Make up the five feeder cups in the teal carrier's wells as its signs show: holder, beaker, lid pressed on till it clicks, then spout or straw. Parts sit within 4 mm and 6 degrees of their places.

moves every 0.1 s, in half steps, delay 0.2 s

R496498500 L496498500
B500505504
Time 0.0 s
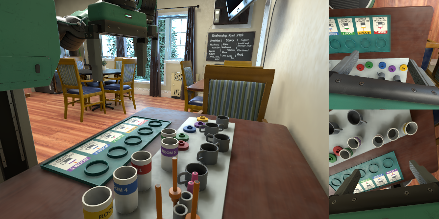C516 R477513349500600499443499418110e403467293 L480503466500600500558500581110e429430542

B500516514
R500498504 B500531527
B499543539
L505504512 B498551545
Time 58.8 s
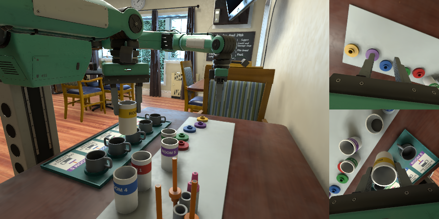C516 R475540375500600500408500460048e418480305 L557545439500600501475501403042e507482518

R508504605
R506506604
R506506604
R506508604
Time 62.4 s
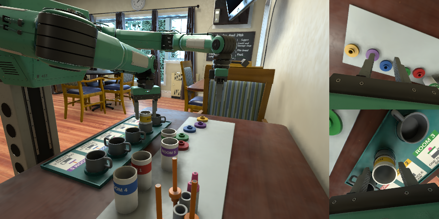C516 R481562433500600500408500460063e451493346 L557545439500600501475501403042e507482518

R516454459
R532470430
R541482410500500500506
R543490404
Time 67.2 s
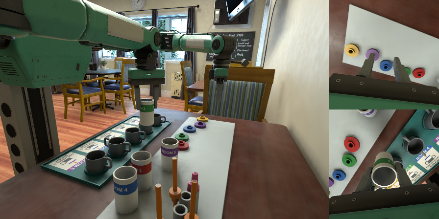C516 R481545403500600500408500460048e437481322 L557545439500600501475501403042e507482518

R454520532
R481526513
R494518502
hold
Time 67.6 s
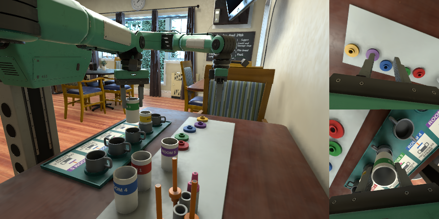C516 R471548410500600500408499460048e438484324 L557545439500600501475501403042e507483518

R498500500500500498500
R498498500
hold
hold
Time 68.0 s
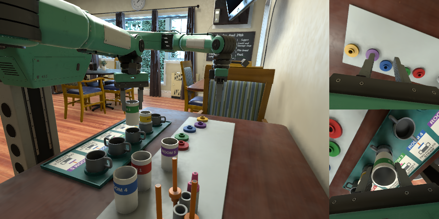C516 R471549410500600500408500460048e438484324 L557545439500600501475501403042e507482518

hold
R498516498
R498532498
R498534498
R498528500
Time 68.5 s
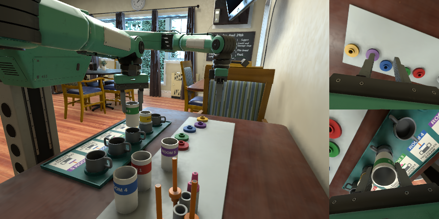C516 R471553410500600500408500460048e438487324 L557545439500600501475501403042e507483518

R498538500
R498548500
R498544500
R498530500
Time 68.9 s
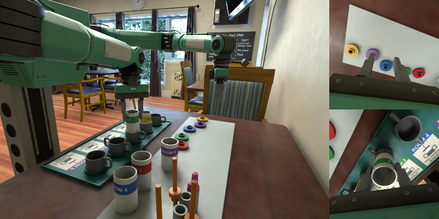C516 R471562410500600500408500460048e438492324 L557545439500600501475501403042e507482518

R498516500
hold
hold
hold
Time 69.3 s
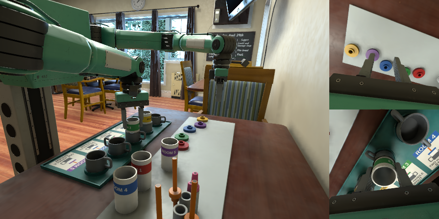C516 R471566410500600500408500460048e438494325 L557545439500600501475501403042e507482518

R498498500500500500516
hold
hold
hold
R498484498
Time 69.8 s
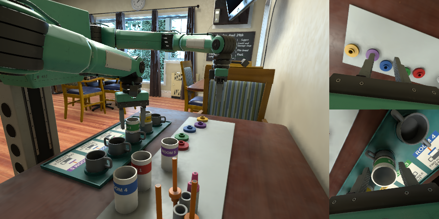C516 R471566410500600500408500460064e438494325 L557545439500600501475501403042e507483518

R498460498
R500444494
R509444484
R526454463
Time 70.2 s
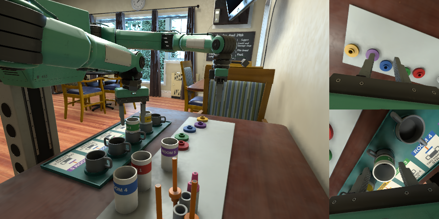C516 R472559409500600500408500460064e438490324 L557545439500600501475501403042e507482518

R547470436e476476469
R558482421500500500506e474480469
R563490415
R563496417
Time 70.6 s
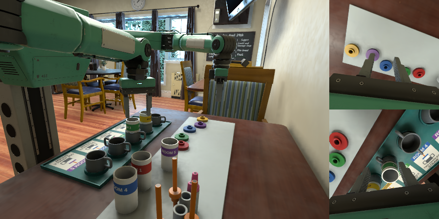C516 R481552397500600500408500460069e433485318 L557545439500600501475501403042e507482518

R565496417
R563502417
R562508419
R552514433
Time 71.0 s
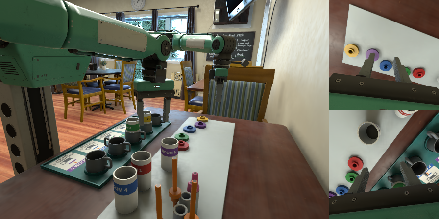C516 R496552379500600500408500460070e430484314 L557545439500600501475501403042e507482518

R534520456500500498500
R515520477
hold
R498500500
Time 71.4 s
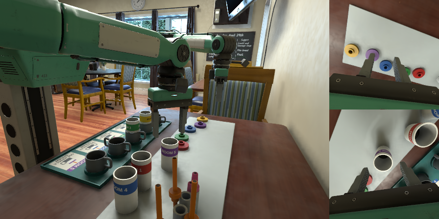C516 R504556369500600500408500460070e429487314 L557545439500600501475501403042e507482518

R498498500500500500500
R498498500
hold
R498512502
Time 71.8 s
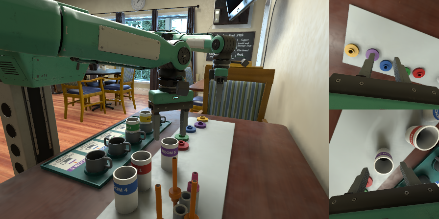C516 R504556368500600500408500460070e429487314 L557545439500600501475501403042e507482518

R500536502
R500550502
R500548500
R498532500
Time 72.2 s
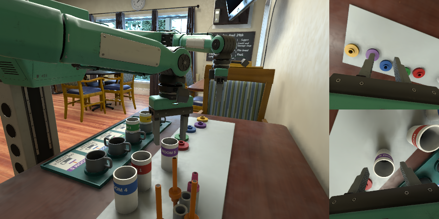C516 R504563369500600500408500460070e430490315 L557545439500600501475501403042e507482518

R498512502
hold
hold
R498498500500500500474
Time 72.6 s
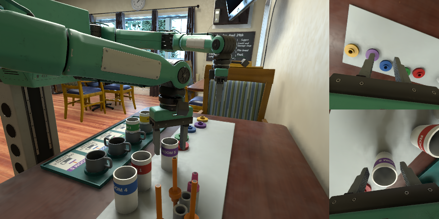C516 R504567369500600500408500460070e430493315 L557545439500600501475501403042e507482518

hold
hold
hold
R496498500500500500493
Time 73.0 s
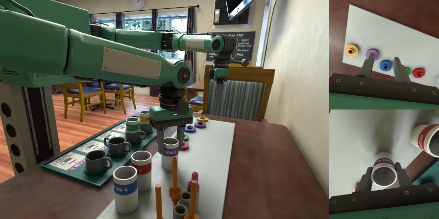C516 R504567369500600500408500460048e430493315 L557545439500600501475501403042e507482518

hold
hold
R498498500500500500504
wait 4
R492480500
R480462499
R454452498
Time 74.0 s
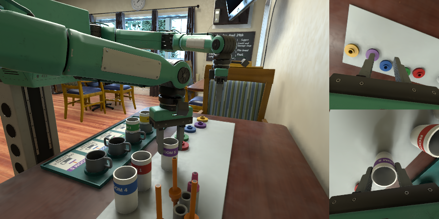C516 R504567369500600500408500460048e430492315 L557545439500600501475501403042e507482518

R426452494
R410454493e446472453
R404460493500500500500e446474457
R404462493
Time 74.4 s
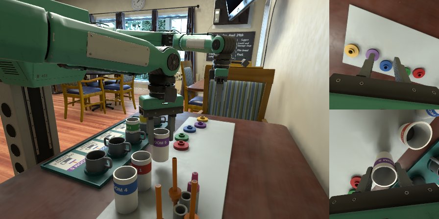C516 R493558368500600500408500460048e421486307 L557545439500600501475501403042e507482518

R404466495
R402468495
R400474493
R406480493
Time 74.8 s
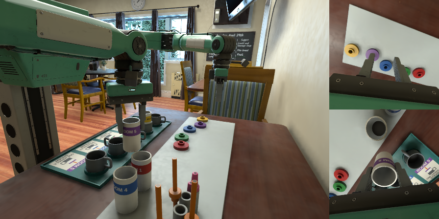C516 R472550367501600500408501460048e407482298 L557545439500600501475501403042e507482518

R416488495
R444506497e467498486
R474520499
R492516500
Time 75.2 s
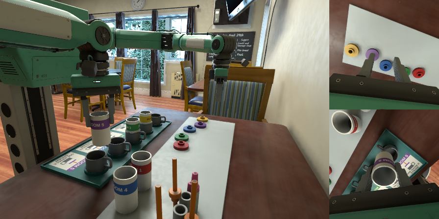C516 R454547366500600500408501460048e396481292 L557545439500600501475501403042e507482518

hold
hold
hold
R500516500
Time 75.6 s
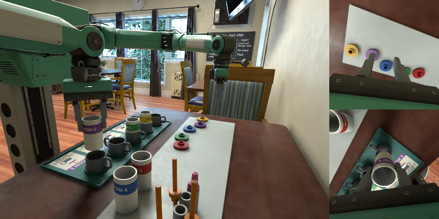C516 R452549365500600500408500460048e395482292 L557545439500600501475501403042e507482518

R502532500
R500534500
R500528500
R498536502
